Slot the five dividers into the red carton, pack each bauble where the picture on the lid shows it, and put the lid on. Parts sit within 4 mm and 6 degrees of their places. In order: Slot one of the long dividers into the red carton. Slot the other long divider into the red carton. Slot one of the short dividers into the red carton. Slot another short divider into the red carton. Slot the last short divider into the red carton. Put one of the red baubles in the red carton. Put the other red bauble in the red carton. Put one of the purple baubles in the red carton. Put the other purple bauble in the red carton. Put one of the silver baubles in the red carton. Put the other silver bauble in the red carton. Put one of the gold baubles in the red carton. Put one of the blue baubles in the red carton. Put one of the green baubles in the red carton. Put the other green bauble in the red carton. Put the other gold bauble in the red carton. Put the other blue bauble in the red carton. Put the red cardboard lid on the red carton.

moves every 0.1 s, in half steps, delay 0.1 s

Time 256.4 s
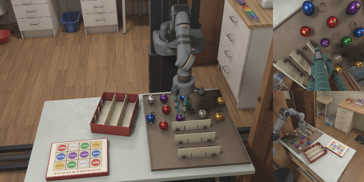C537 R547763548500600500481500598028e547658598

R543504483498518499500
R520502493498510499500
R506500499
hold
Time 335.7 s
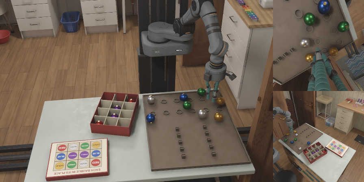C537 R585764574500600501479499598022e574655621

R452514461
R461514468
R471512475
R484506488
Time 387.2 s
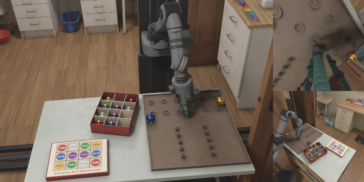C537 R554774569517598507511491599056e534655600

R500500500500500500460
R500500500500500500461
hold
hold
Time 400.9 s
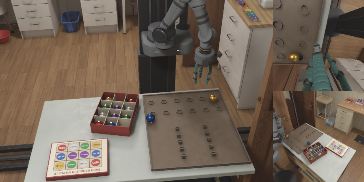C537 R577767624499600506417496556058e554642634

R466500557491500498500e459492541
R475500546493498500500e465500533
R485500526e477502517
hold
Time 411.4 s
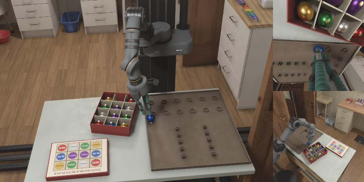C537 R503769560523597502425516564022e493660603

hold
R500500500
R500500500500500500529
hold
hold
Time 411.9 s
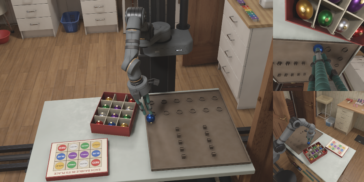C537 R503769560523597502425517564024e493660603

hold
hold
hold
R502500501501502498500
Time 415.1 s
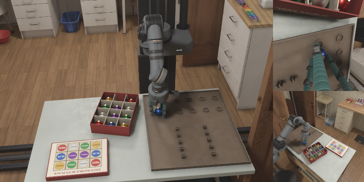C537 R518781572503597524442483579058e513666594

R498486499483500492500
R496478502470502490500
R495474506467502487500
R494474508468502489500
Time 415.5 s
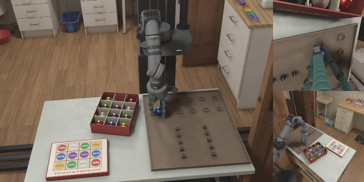C537 R518779572508599512442495581058e510660600

R494478508468502489500
R494482508474502491500
R494490505
R497498500
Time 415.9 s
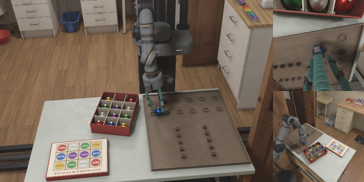C537 R517774574515598489443518580058e504652613

hold
hold
R502500501499500502466
R503500500
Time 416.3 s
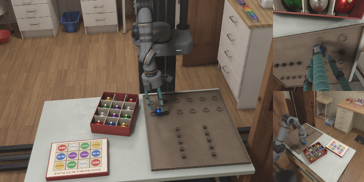C537 R516774574516598488443519580058e503652613

R504500498499500502500
hold
hold
hold
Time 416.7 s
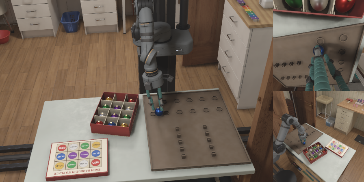C537 R517774573515598488443519580036e504652613

hold
hold
R500500500500500500484
hold
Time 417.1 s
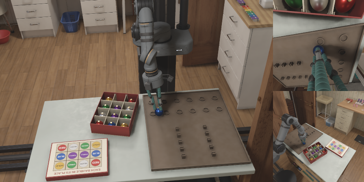C537 R517774573515598488443519580024e504652613

hold
hold
hold
hold
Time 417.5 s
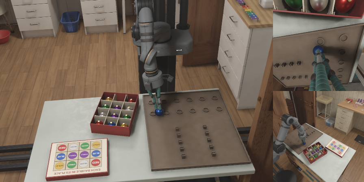C537 R517774573515598488443519580009e504652613

R500496500502500501500
R499476502503500502500
R500450503505500506500
R504432521509500512500
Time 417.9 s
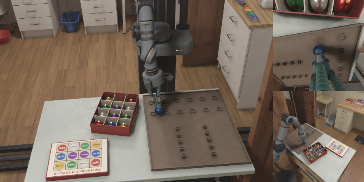C537 R517770574514598489443517580009e504650614

R510428540512500514500
R516446565510500513500
R521470584509500512500
R523488585508500509500
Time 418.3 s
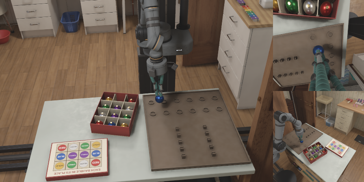C537 R519758584505600495442507581009e509642625

R521494574508500506500
R518496562506500505500
R514496548505500504500e499494527
R507498528
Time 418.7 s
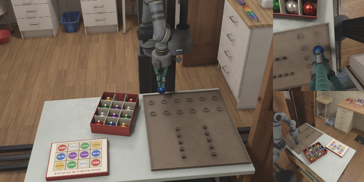C537 R524756599500600499442501581009e513638635

R500500510
hold
hold
hold
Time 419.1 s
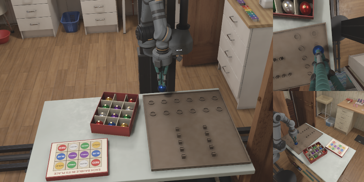C537 R524756601500600500442500581009e512637637

hold
B500497500
B500488500
B500475500
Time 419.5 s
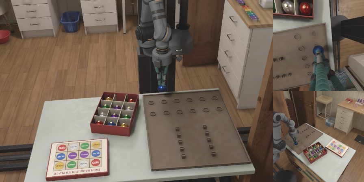C537 R523756601500600500442500581009e510638637

B500461500
B500451499
R497500500 B499443499
B499438499
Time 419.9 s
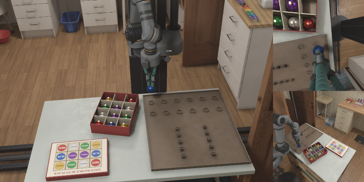C537 R506756600500600500442500582009e497638636

B500436500
B501439500
B500444500
B499451499
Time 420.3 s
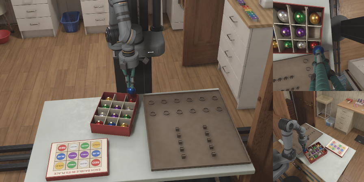C537 R478756598500600500442500582009e470637634

B500461499
B501473500
B500486500
hold
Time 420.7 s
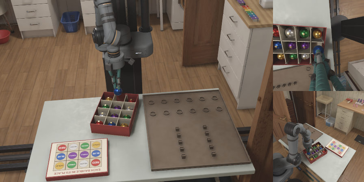C537 R463756597501600500442500582009e452637633

hold
hold
hold
hold
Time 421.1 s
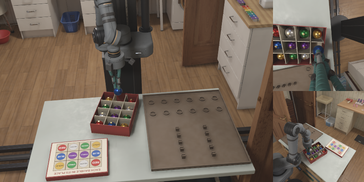C537 R464756597500600500442500582009e452637633

hold
hold
hold
R508502496
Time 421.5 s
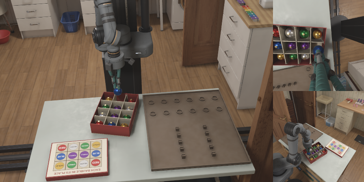C537 R463756597500600500442500582009e452637633

R516508492
R513520492e507510478
R505534496e502514471
R499546502e504520465
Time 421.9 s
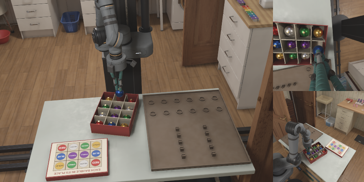C537 R466759596500600500442500582009e453639630

R499554502e506526462
R500552500e505528466
R500544500e505524474
R500532500e505520481
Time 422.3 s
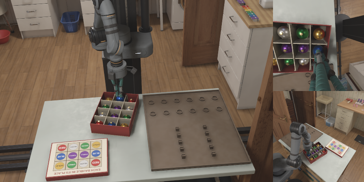C537 R465770596500600501442499582009e455644622

R500522500
R500512500
hold
hold
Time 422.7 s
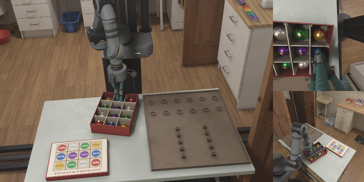C537 R465774596500600500442500582009e456647619

hold
R500500500500500500513
hold
hold
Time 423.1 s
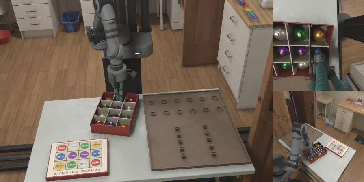C537 R465774596500600500442500582013e456647619

hold
hold
hold
R500490500
R500474500
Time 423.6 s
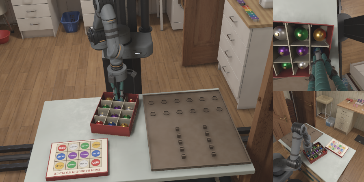C537 R465774596500600500442500582022e456647619

R500460500
R500454500
R500458500
R500464500
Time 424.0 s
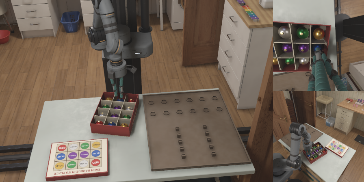C537 R465767596500600500442500582022e453643625

R500474500
hold
hold
hold
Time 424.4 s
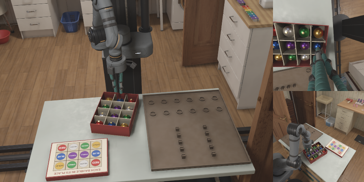C537 R465761596500600500442500582022e451641629

hold
B500497500
B500488500
B500475500
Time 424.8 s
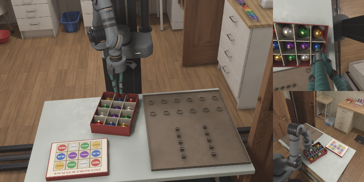C537 R465761596500600500442500582022e451641629

B500462500
B500451501
B500443501
B500438500
